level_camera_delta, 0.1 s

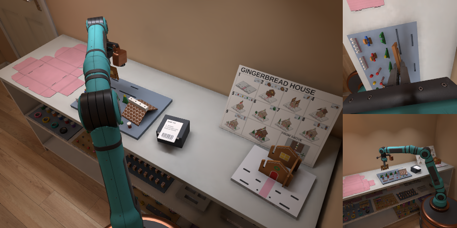R -360 801 1118, 0 100 0, 49 0 87, 5. Camera 959, -3 72 69, 100 5 0

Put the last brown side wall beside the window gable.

R563469455500485500495
